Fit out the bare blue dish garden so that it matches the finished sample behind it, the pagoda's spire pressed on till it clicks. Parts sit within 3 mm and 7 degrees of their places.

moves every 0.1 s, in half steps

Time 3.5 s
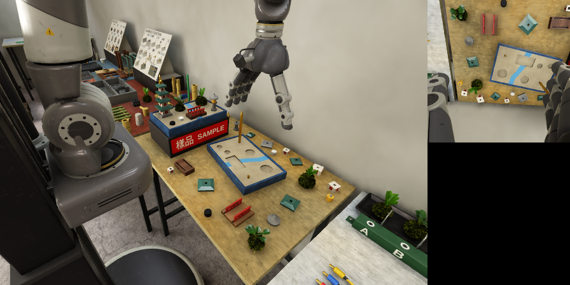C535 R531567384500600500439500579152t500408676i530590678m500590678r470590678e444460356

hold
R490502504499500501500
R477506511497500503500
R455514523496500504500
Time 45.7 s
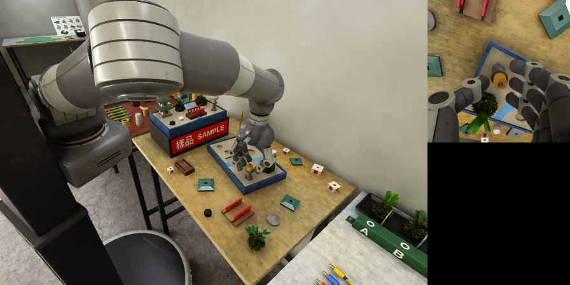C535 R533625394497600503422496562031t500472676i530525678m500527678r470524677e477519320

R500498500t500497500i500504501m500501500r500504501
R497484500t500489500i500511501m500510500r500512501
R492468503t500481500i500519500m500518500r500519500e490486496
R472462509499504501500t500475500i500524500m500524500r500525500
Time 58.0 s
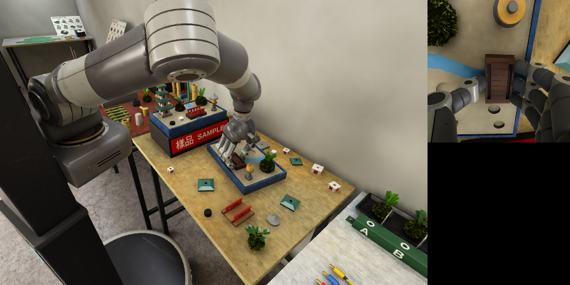C535 R522635417495600499411495455038t500469675i530530678m500530678r470530678e489518338

Rt500499500i500501500m500501500r500501500
Rt500498500i500502500m500502500r500502500
Rt500497500i500503500m500503500r500503500
Rt500495500i500504500m500504500r500504500
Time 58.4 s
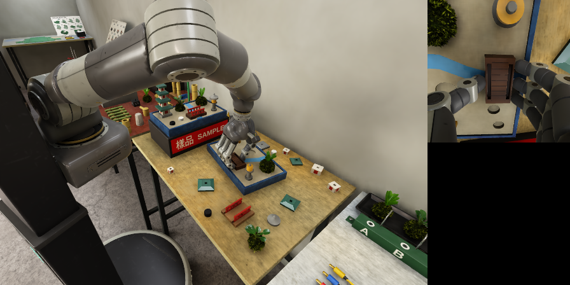C535 R522635416495600499411495455043t500467675i530533678m500533678r470533678e489518339

Rt500493500i500504500m500504500r500504500
Rt500492501
Rt500493501
R503488500t500494501e497500494
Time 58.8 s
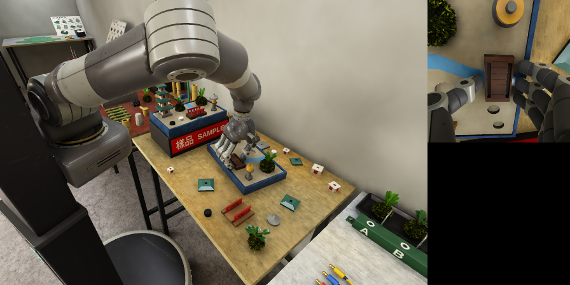C535 R522635416495600499411495455051t500462675i530537678m500537678r470537678e489518339

R506468503501504501500t500498501i500498500m500498500r500497500e491490492
R524456510503518500500t500504500i500499500r500498500e493488499
R544456518504536501500t500501500i500499500
R569474527507554501500t500503500i500498500m500498500r500498500
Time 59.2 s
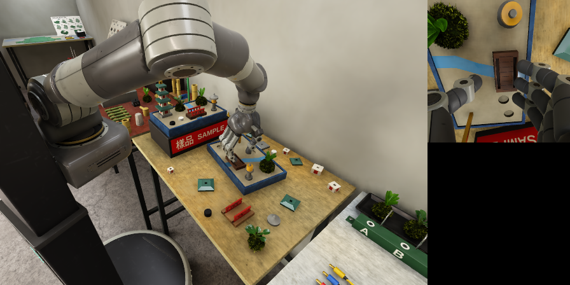C535 R527627418494600502405495469050t500461676i530536678m500535678r470535678e488517338

R591490531508566500500t500510498i500494499m500494499r500494499
R605500528508572500500t500501500i500499500m500499500r500499500e528540523
R612502524510572499500t500501500e527544521
R619504514508568497500t500498501i500501501e526542528
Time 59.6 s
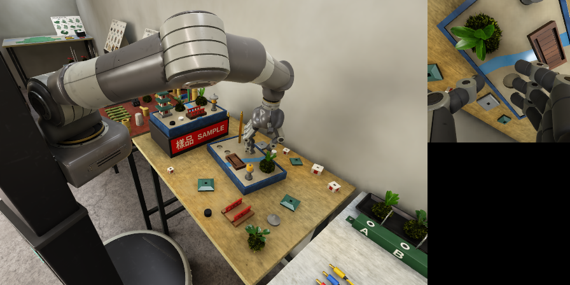C535 R550626424497599511402495521044t500465675i530533678m500533678r470533678e494524344

R624506503507560496500
R629506490506548494500
R629504476504534493500
R616506466503522494500e521544541
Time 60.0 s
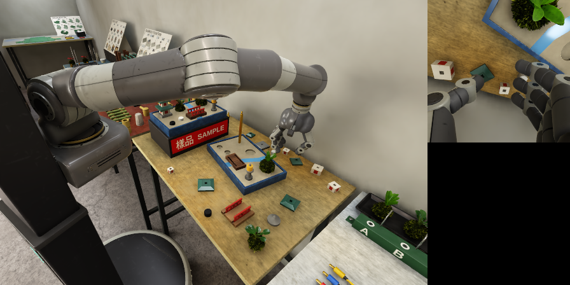C535 R578626422504599515417495555046t500464676i530533678m500533678r470534678e499533354

R602508460501512496500e520548542
R590514460500506497500e517550551
R575528464500504497500e517558554
R557540472e511558548
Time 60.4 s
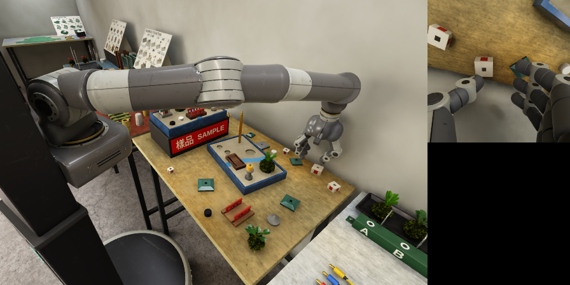C535 R597630414505599516421494561046t500464676i530533678m500533678r470534678e504545365

R531540483e507544530
R511528494
R501514499
hold
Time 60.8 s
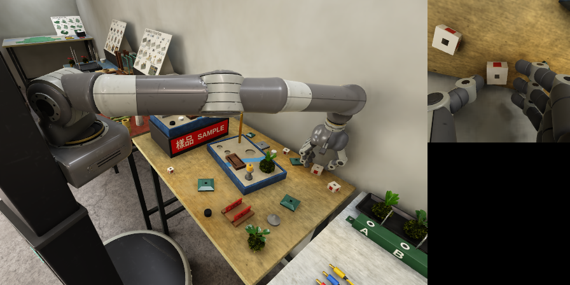C535 R601636412506599515421495561046t500464676i530533678m500533678r470534678e505552369

R501500499499500499500
hold
R500504500
R500516500
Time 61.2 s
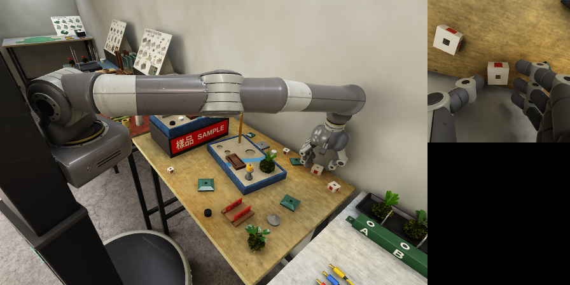C535 R602637411507599515421496561046t500464676i530533678m500533678r470534678e505552369

R499524501
R499522501
R500514500t500507500i500493500m500494500r500493500
R500508500t500512500i500488500m500488500r500488500
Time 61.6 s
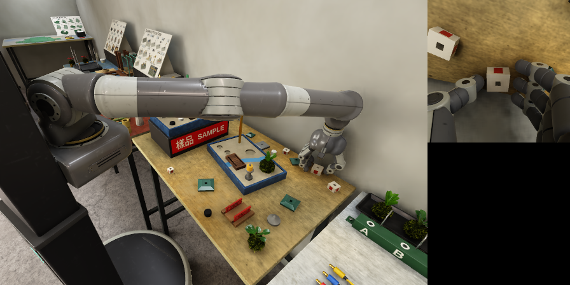C535 R602641411507599515421496561044t500465676i530532678m500532678r470532678e505554370

Rt500508500i500493500m500493500r500493500
Rt500503499i500499499m500499500r500499500
Rt500504498i500500499m500499499r500501499
Rm500498499
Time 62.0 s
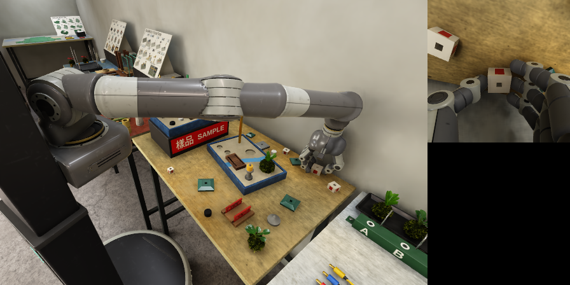C535 R602642411507599515421496561033t500472676i530525678m500528678r470526678e505554370

Rt500506499i500497500m500495499r500498500
Rt500505499m500494499r500498500
Rt500504499
R500496500t500504499
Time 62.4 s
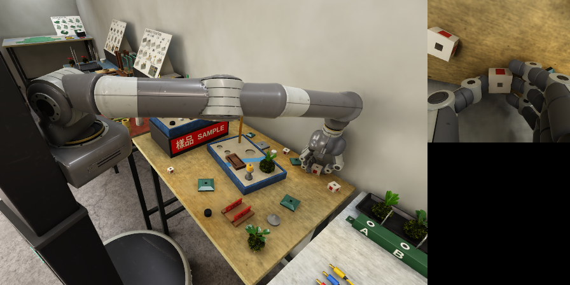C535 R602642411507599515421496561032t500473675i530523678m500528678r470524677e505554370

R499484501i500499500m500493499r500499500
R490468510m500493498
R469452528
R448446547500502500500
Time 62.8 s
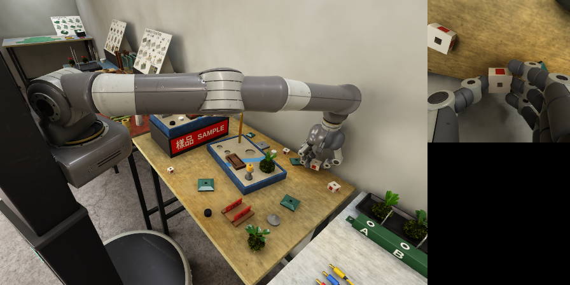C535 R599635414507599515421496561032t500473675i530522678m500528678r470523677e504548367

R429452560e489440460
R414462564500502500500e486444460
R404468560e483442463
R394470550500502503500e479444465
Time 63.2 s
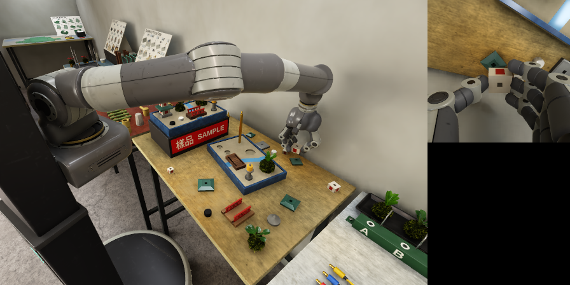C535 R581626428508599514422497563032t500473676i530522678m500528678r470523677e501534358

R387472531500504503500e474444458
R383476510501504501500e469444446
R381480489e462448436
R381486475500502503500e459454436
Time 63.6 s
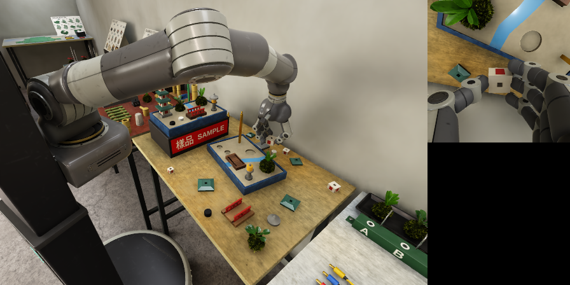C535 R555621432509599514424498565032t500473676i530522678m500528678r470523677e493521346

R385496465500504503500
R385506459
R385512456501502504500e455472441
R388518456500504503500e457480446
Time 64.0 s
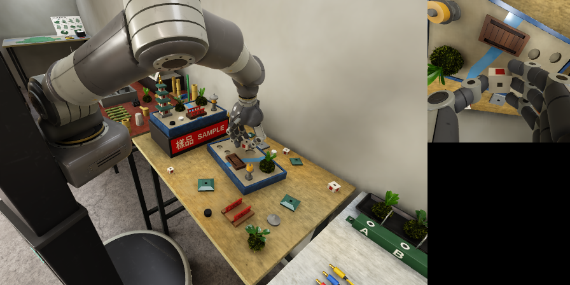C535 R529622424509599514426497567032t500473676i530522678m500528678r470523677e483512334

R391528456500504503500e460484452
R392534458500502503500e465488459
R398544461500502503500e474494469
R412552469e489504480
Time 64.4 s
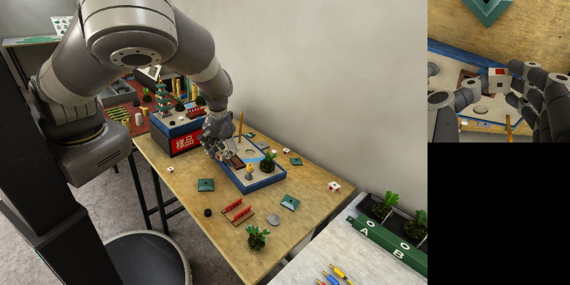C535 R505629415509599514427497569032t500473676i530522678m500528678r470523677e475509325

R439556479499502501500e504518490
R465554487
R484540496
R496522499
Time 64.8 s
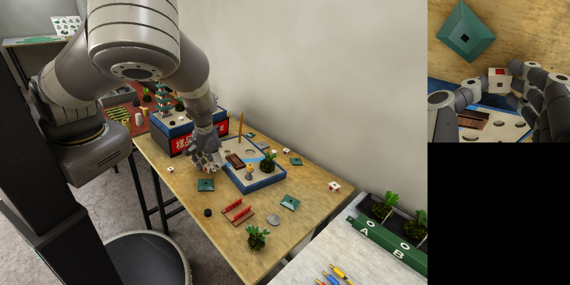C535 R496640412508599514428497569032t500473676i530522678m500528678r470523677e477514324

R500508500
hold
R500500500
hold
Rt500503500m500495499
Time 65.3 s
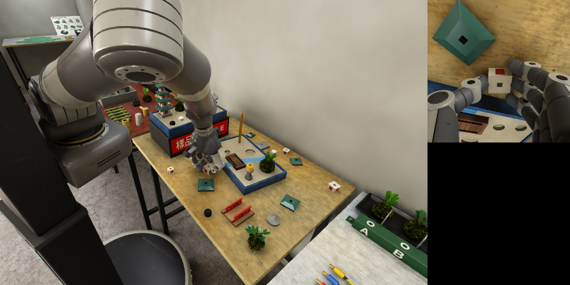C535 R496641412508599513428496569032t500473676i530522678m500528678r470523677e478514324

Rt500501500m500499500
Rt500499500i500501500m500501500r500501500
Rt500498500i500503500m500503500r500503500
Rt500497500i500504500m500504500r500504500
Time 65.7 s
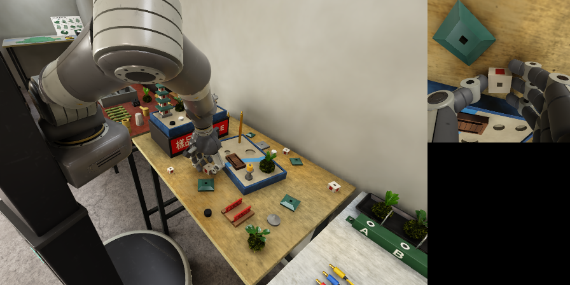C535 R496641412508599513428496569036t500471676i530524678m500530678r470525677e478514324

Rt500495500i500508500m500505500r500507500
Rt500494500i500509501r500507501
Rm500501500
Ri500504500r500503500
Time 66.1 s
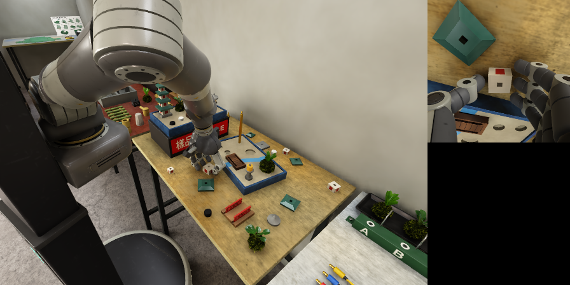C535 R496641412508599513428496569045t500465676i530533678m500534678r470532678e478514324

Rr500502500
R500496500
R500480500
R501462499
R503448492e466470483
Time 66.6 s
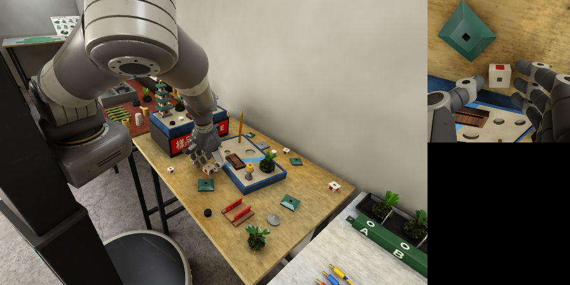C535 R496637412508599513428497569046t500465676i530533678m500534678r470533678e475511324

R508446477500502503500t500507500i500494500m500493500r500494500
R523460452499506504500t500513500i500488500m500487500r500488500
R534476429496508507500t500513500i500488500m500487500r500488500e450466476
R539486415496508510500t500506500i500489500m500494500r500490500e450448499
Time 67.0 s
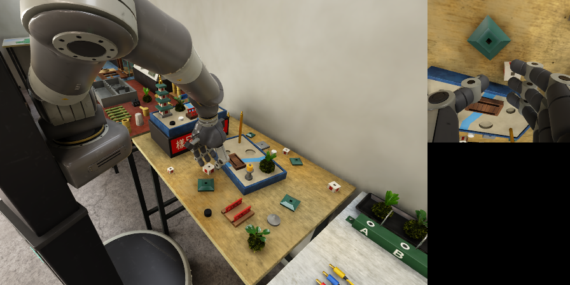C535 R500628402506599512431495572025t500474676i530524678m500523679r470524678e465504318

R545490409496508510500t500506500i500495500m500494500e455430526
R548490404496508507500t500502500i500500499m500498500r500499500e463432540
R549490399494510508500t500506498i500499499m500496499r500499499e473450533
R545494404494510508500t500502499i500499500m500498499e487476516
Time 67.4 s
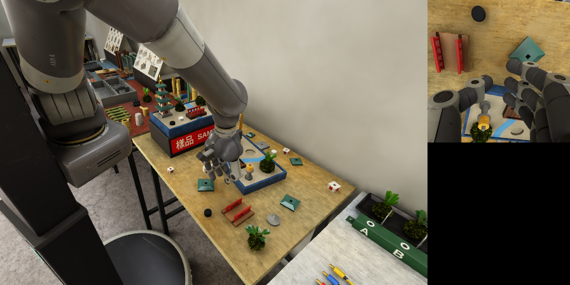C535 R510626380499600509436493577016t500479676i530519677m500519678r470519678e456491324

R538500416496508507500t500504499i500498500m500497499r500497499e499490510
R528518441497506506500t500504499i500497500m500497499r500497500e513500513
R517534463e524508516
R510536482t500498501i500500501m500501501r500501501e525510514
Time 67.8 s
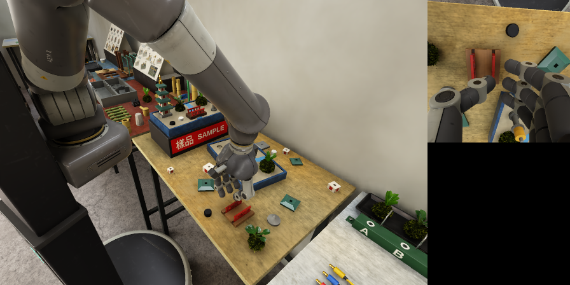C535 R516630366495600508440491579009t500483675i530517677m500515677r470516677e458491326

R504528493497500500500m500502501e521506513
R499514499e513502510
R499504501
R499500501
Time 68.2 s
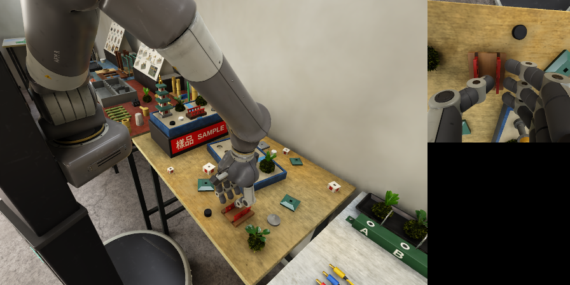C535 R517633365495600507440492580013t500481676i530518678m500517678r470517678e461492328

hold
hold
R500510503e507500510
R499522504e517502520
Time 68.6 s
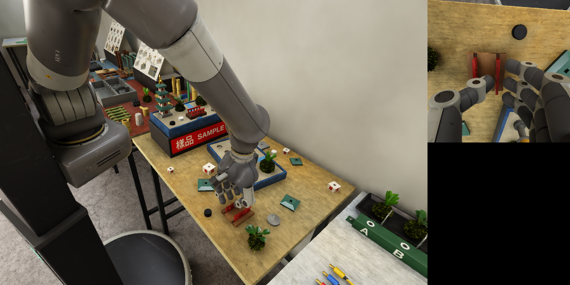C535 R516635365495600506440492580013t500481676i530518678m500517678r470517678e462492329

R499522501e517502520
R500516500t500503500i500496500m500496500r500497500e513500516
R500510500t500505500i500494500m500495500r500495500e509498514
R500504500i500494500m500495500r500495500e506496511
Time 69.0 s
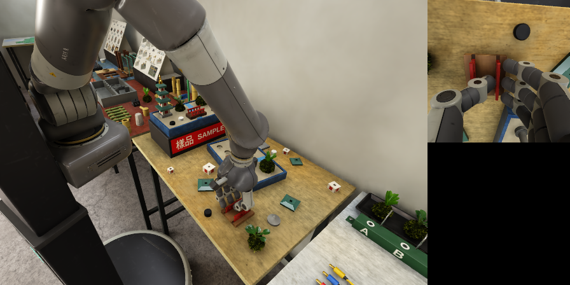C535 R516638366495600506440492580006t500484676i530514678m500513678r470514678e465492332

Rt500505500i500494500m500495500r500495500e501496507
Rt500505500i500494500m500495500r500495500
Rt500499500m500495500r500494500
Rt500503499i500498499m500499499r500499499
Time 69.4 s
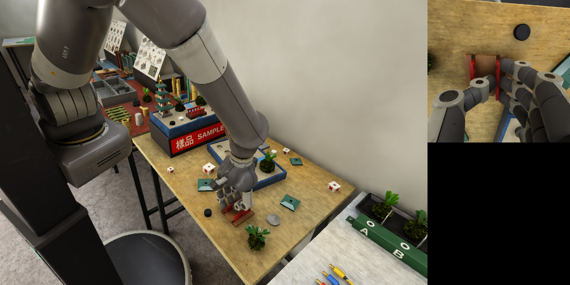C535 R516638365495600506440492580002t500484677i530509679m500510679r470510679e465491333

Rt500506497i500498498m500498498r500499498
Rt500509496i500498498r500499498
hold
R500488500i500496499m500496499r500496499e496490510
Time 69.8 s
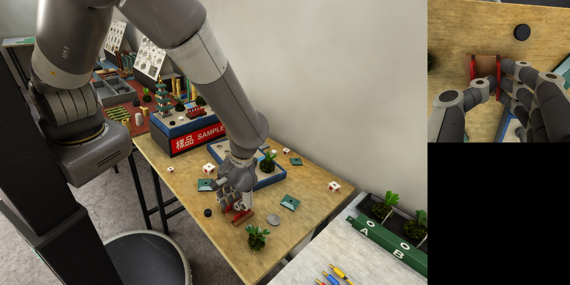C535 R516638365495600507440492580001t500486675i530510678m500511678r470511678e465492333

R499474501500502500500e487476521
R494456508500508500500e476462530
R490442518500514500500e466452542
R485446538500532500500e468452552
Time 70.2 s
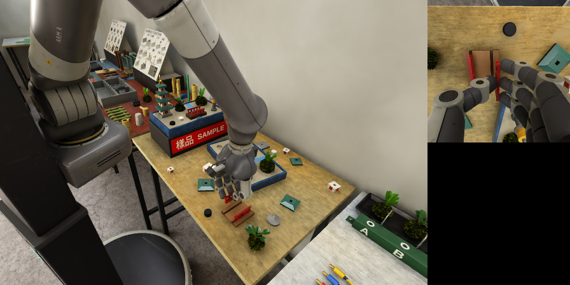C535 R515628368496600507448492585001t500486675i530510679m500510678r470511678e460483340

R476464558499550501500
R473478569499560501500
R476486575500566500500
R483490576500570500500
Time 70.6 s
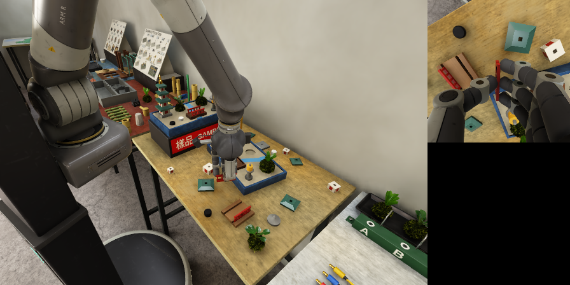C535 R510623384500600507493493599001t500486675i530510679m500510678r470511678e456475354

R493492578499570501500
R506492576499570501500
R516490572499570501500
R526488571500570500500
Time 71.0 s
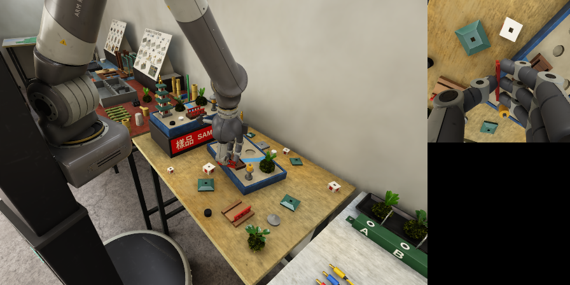C535 R512621401502600505545495589001t500486675i530510679m500510678r470511678e457473369

R534490571500570500500
R543492565501566501500
R547498561501562501500
R541512547499552501500
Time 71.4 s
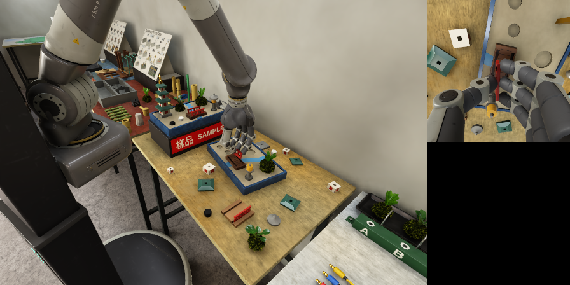C535 R522620414503600504582495557001t500486675i530510679m500510678r470511678e462475381

R533528535500538500500
R520534520501522499500
R507528507499510499500
R499516501
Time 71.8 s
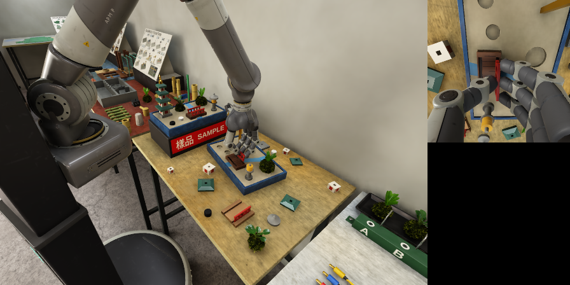C535 R526627418503600502590496544001t500486675i530510679m500510678r470511678e468480387

R500504500
hold
hold
R496504499501498482500e480486500
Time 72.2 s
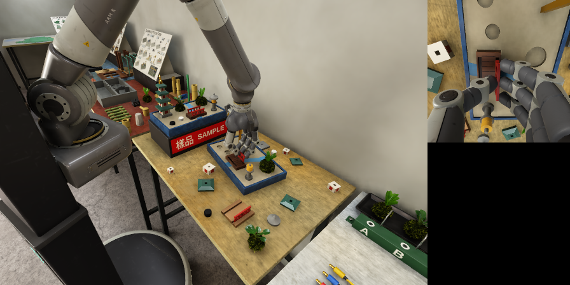C535 R526627418506600502590494544001t500486675i530510679m500510678r470511678e468481388

R490508499501498462500
R486506500503498469500
R493506504503498486500
R503508500499500501500e508504497
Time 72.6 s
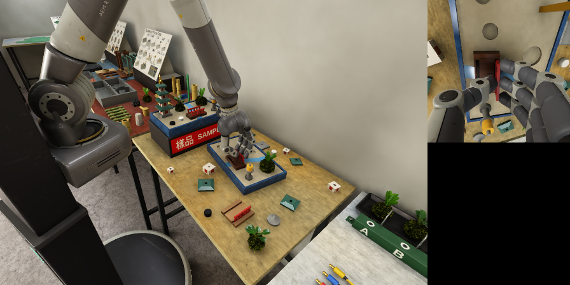C535 R525629418523597504587478545001t500486675i530510679m500510678r470511678e462477393

R503504503496502513500
R503502503499502518500
R506504500504500518500
R506506497506500514500
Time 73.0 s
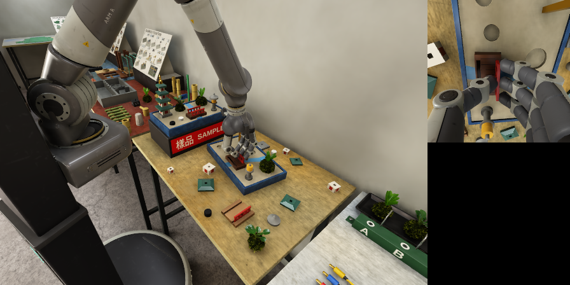C535 R525630418511599504589489544001t500486675i530510679m500510678r470511678e468480387

R503508497
hold
R500502500
hold
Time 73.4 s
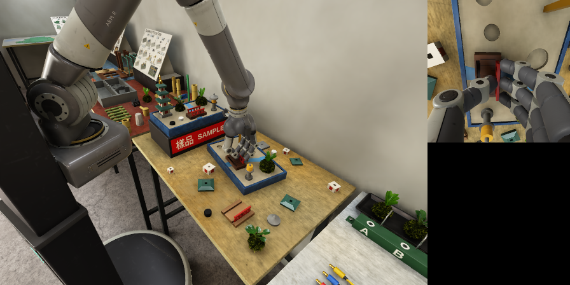C535 R525631418509599505589490544001t500486675i530510679m500510678r470511678e470482385

hold
Rt500506498i500496498r500497499
Rt500503499i500498499m500498499r500499499
Rt500499500i500501500m500501500r500501500
Rt500498500i500502500m500502500r500502500
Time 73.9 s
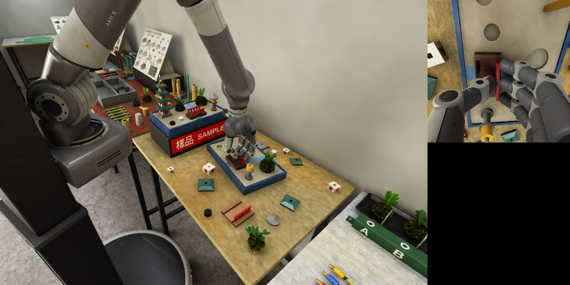C535 R525631418509599505589490544002t500485676i530510679m500511678r470512678e470482385

Rt500498500i500503500m500502500r500502500
Ri500502500m500502500
Ri500502500m500502500
R500488500t500501500i500502500m500502500r500501500
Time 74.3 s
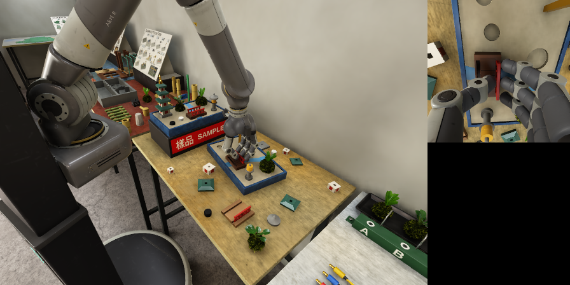C535 R525631418509599505589490544006t500484676i530513679m500513678r470513678e470482385

R500470500t500499500i500503500m500502500r500502500
R494454489t500491500i500510500m500510500r500510500
R486446475t500482500i500518500m500518500r500518500
R476452448t500476500i500524500m500524500r500524500
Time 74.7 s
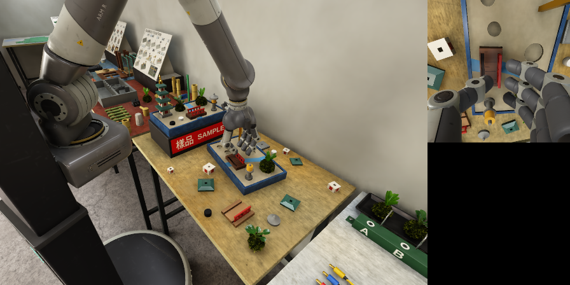C535 R524622415510599505589489544023t500476676i530522679m500523678r470522678e463476382

R464466419t500473500i500526500m500526500r500526500
R466480398501502501500t500480500r500519500
R476488388500506503500
R493494385497508503500
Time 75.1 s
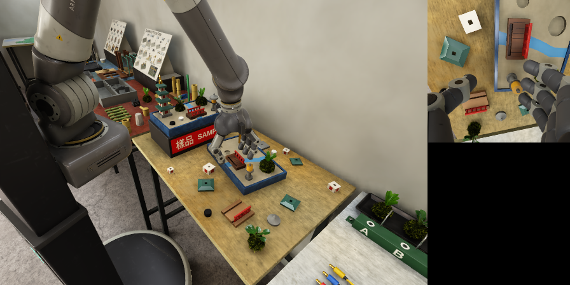C535 R517616395509599505590490542072t500451676i530547679m500547678r470548678e452470372

R510496385497510503500
R521496385497514503500i500501500
R529498385496518504500m500501500e513510459
R535498388494522506500e520516463
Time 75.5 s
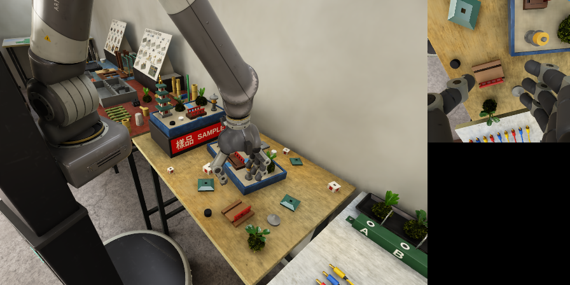C535 R520615369507600502594492533075t500450676i530548679m500548678r470549678e452471363

R537498390494526506500e523518469
R537500392493528504500e525520472
R534504395492528506500
R527516414494524506500
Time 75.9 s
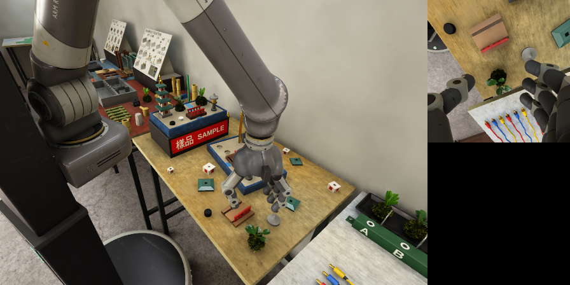C535 R527615344502600497599498513076t500450676i530548678m500549678r470549678e457476356

R518532439496520504500
R511536466496512501500
R506530489
R501518499
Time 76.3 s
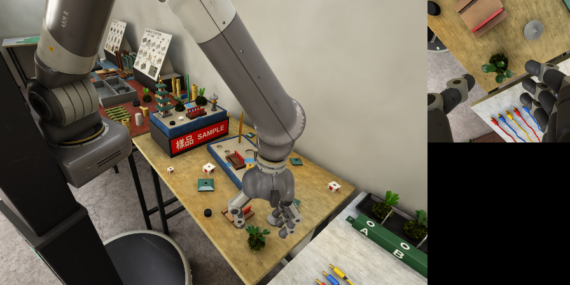C535 R530622335500600495600500503076t500450676i530548678m500549678r470549678e464481352

hold
R499500501500500500500
hold
R500500500
R500508500
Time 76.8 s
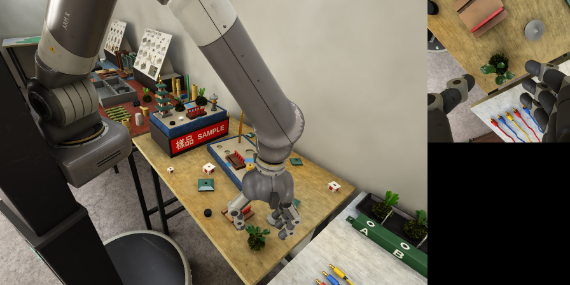C535 R530623335500600495600500503076t500450676i530548678m500549678r470549678e465481352

R499522501
R499542501
R499560501t500502500i500498500m500498500r500498500
R500562500t500510500i500490500m500490500r500490500
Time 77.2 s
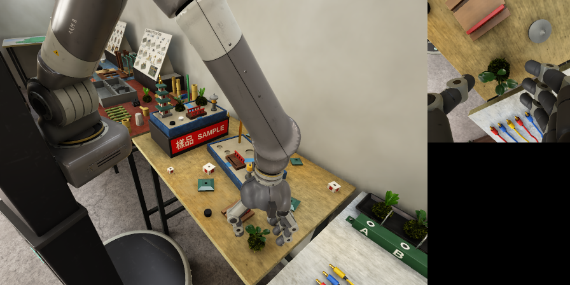C535 R530632336500600495600501503075t500450676i530548679m500548678r470549678e469486351

R500552500t500502500i500499500m500499500r500499500
R500536500t500501500i500499500m500499500r500499500
R500520500t500507500i500493500m500493500r500493500
R500510500t500512500i500488500m500488500r500488500
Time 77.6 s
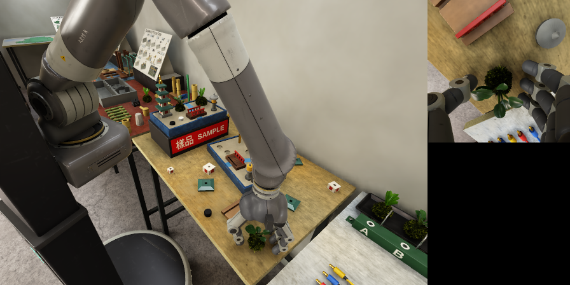C535 R530641335500600495600501503065t500455676i530543679m500543678r470544678e474491350

Rt500512500i500487500m500488500r500488500
R499502501t500513500i500487500m500487500r500487500
Rt500506500i500497500m500497500r500496500
R500500500t500505499i500497499m500497499r500497499
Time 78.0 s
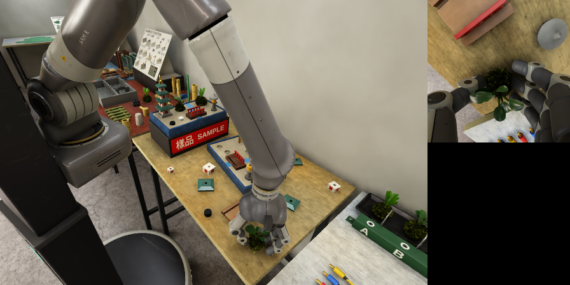C535 R530641336500600495600500503038t500468676i530528679m500530679r470529678e475491350

Rt500505498i500497499m500497499r500498499
Rm500496499
Rm500495499r500498500
Rm500494499
